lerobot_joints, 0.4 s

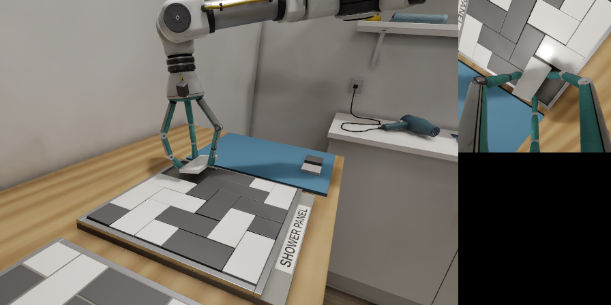R joints 88 34 -104 69 100 -85 36, 639 -283 49, -20 1 -98, 98 -5 -20, 63, tips 0 -39 199, 32 19 199, -32 19 199. Torso joints 466. Base. Camera 373 253 303, 30 -88 -36, -93 -35 8
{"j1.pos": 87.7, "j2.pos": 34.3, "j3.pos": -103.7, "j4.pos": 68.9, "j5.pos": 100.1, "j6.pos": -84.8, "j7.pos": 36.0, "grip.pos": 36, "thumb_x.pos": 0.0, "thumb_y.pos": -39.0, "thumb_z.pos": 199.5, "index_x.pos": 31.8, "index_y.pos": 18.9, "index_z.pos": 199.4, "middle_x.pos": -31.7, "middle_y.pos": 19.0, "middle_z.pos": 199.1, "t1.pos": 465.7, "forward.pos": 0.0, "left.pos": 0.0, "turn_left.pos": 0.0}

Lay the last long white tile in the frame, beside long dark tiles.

{"j1.pos": 87.4, "j2.pos": 33.9, "j3.pos": -103.4, "j4.pos": 68.3, "j5.pos": 100.5, "j6.pos": -84.9, "j7.pos": 35.7, "grip.pos": 27, "thumb_x.pos": 0.0, "thumb_y.pos": -31.6, "thumb_z.pos": 198.4, "index_x.pos": 28.7, "index_y.pos": 14.0, "index_z.pos": 198.0, "middle_x.pos": -29.4, "middle_y.pos": 13.6, "middle_z.pos": 198.2, "t1.pos": 465.8, "forward.pos": 0.0, "left.pos": 0.0, "turn_left.pos": 0.0}
